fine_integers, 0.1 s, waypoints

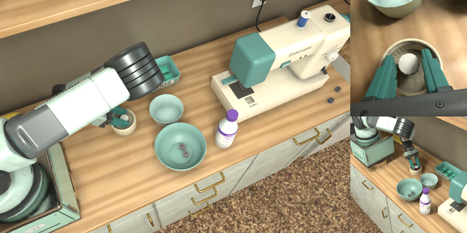R 316 145 55, 64 -13 -76, -19 -98 0, 38. Camera 285 -355 892, 21 45 -87, 91 -42 0
31578,14511,5498,28711,-2822,10629,3839

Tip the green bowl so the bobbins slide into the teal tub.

31741,14481,7381,28748,-2678,10525,3839
